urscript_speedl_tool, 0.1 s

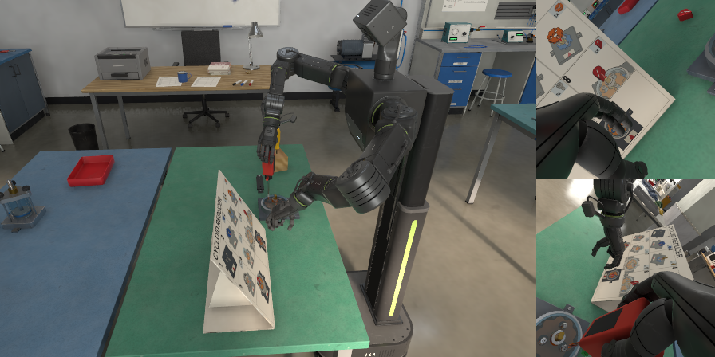R 9 625 1187, -6 100 0, -17 -1 -99, 36, tips 13 9 105, 19 58 105, 3 58 105, -10 57 102, -23 54 92. L 45 765 963, 0 100 0, 99 0 -11, 42, tips 12 -12 104, 20 -67 105, 5 -67 105, -8 -34 55, -18 -33 50. Base. Camera 854, 0 51 86, 100 0 0

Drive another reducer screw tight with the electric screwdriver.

speedl(in_tool([0.001, 0.000, 0.017, 0.00, 0.00, 0.00]), a=5) # right
rq_move(189) # right
set_thumb([0.000, 0.000, 0.000]) # right
set_index([0.000, 0.000, 0.000]) # right
set_middle([0.000, 0.000, 0.000]) # right
set_ring([0.000, 0.000, 0.000]) # right
set_little([0.000, 0.000, 0.000]) # right
speedl(in_tool([0.000, 0.000, 0.000, 0.00, 0.00, 0.00]), a=5) # left
rq_move(121) # left
set_thumb([0.000, 0.000, 0.000]) # left
set_index([0.000, 0.000, 0.000]) # left
set_middle([0.000, 0.000, 0.000]) # left
set_ring([0.000, 0.000, 0.000]) # left
set_little([0.000, 0.000, 0.000]) # left
set_base([0.000, 0.000, 0.00])
